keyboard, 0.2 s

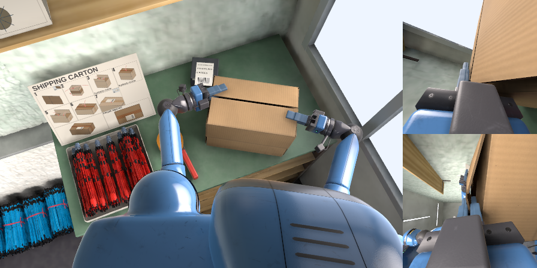R 320 1171 537, -94 3 34, 10 97 20, 8. L 81 1171 645, 92 7 40, 3 97 -22, 9. Base. Camera 1416, 0 93 37, 100 0 0

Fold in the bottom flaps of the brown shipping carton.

R> x4 L> f1 x5
